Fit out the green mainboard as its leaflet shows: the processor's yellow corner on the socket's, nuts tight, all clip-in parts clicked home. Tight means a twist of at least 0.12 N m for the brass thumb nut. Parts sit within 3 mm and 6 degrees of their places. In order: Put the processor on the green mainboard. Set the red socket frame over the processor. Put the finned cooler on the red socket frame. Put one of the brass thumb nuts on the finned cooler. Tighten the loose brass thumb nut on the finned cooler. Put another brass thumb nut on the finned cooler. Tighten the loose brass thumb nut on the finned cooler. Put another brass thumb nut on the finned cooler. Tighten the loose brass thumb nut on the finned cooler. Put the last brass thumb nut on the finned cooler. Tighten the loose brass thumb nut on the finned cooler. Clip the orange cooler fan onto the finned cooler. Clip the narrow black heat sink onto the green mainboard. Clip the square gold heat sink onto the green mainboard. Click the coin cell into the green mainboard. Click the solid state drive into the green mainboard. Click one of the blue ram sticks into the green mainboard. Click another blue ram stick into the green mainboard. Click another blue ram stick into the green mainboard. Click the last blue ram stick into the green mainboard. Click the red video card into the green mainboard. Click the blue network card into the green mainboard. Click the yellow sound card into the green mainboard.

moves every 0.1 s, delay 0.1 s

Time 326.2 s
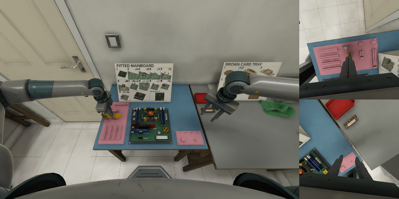C552 R584641329500600500571500429050e657557287 L436663346500600501500499600001e364570309 E500552

L541457469
L547458465
L550460463
L551462462e537487533
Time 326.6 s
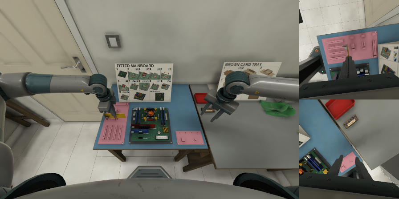C552 R584641329500600500571500429050e656557287 L447650338500600501499499600001e368565314 E500552

L552465461
L554469459
L556477458
L557488457
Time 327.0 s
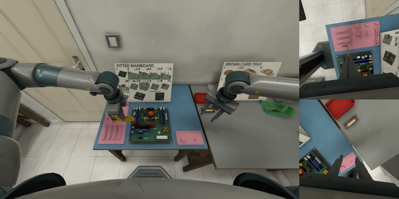C552 R584640329500600500571500429050e656557287 L465638326500600501499499600001e381560325 E500552

L553507461
L545527465e558529522
L531545475e541539510
L517553485e523542500
